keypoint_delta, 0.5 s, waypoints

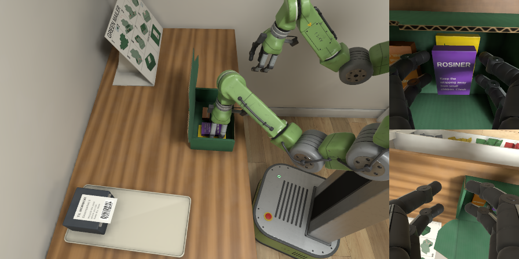R 235 664 737, -24 96 10, 10 13 -99, 32, tips 19 -24 146, 18 24 147, -18 24 146, -18 -24 146. L 81 835 556, -12 99 1, -7 0 -100, 66, tips 19 41 147, 18 -41 146, -18 -41 146, -18 41 147. Base. Camera 867, 0 83 55, 100 0 0

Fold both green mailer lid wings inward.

R500500500499499505500501496t500500500i500500500m500500500r500500500 L514428490479503515494493522t500500500i500499500m500500500r500500500 B500500500
